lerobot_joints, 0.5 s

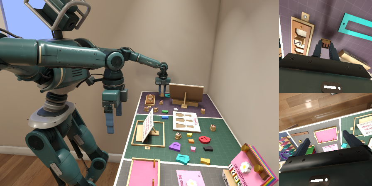R joints -29 114 31 118 -71 80 -142, 376 -339 1051, 0 0 -100, 0 100 0, 110. L joints 82 49 -104 47 -81 72 94, 545 493 856, -1 2 -100, 99 13 -1, 24. Torso joints 417. Base. Camera 523 -904 1364, -10 93 -34, 99 11 0
{"right_j1.pos": -28.7, "right_j2.pos": 114.4, "right_j3.pos": 30.6, "right_j4.pos": 117.5, "right_j5.pos": -71.2, "right_j6.pos": 79.9, "right_j7.pos": -141.9, "right_grip.pos": 100, "left_j1.pos": 81.5, "left_j2.pos": 49.4, "left_j3.pos": -103.9, "left_j4.pos": 46.9, "left_j5.pos": -81.0, "left_j6.pos": 72.1, "left_j7.pos": 94.3, "left_grip.pos": 22, "t1.pos": 417.4, "forward.pos": 0.0, "left.pos": 0.0, "turn_left.pos": 0.0}

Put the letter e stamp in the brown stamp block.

{"right_j1.pos": -28.4, "right_j2.pos": 114.6, "right_j3.pos": 30.8, "right_j4.pos": 117.3, "right_j5.pos": -70.7, "right_j6.pos": 80.4, "right_j7.pos": -142.0, "right_grip.pos": 100, "left_j1.pos": 90.7, "left_j2.pos": 67.5, "left_j3.pos": -109.8, "left_j4.pos": 76.3, "left_j5.pos": -85.8, "left_j6.pos": 72.5, "left_j7.pos": 99.3, "left_grip.pos": 11, "t1.pos": 413.9, "forward.pos": 0.1, "left.pos": -0.1, "turn_left.pos": 0.0}
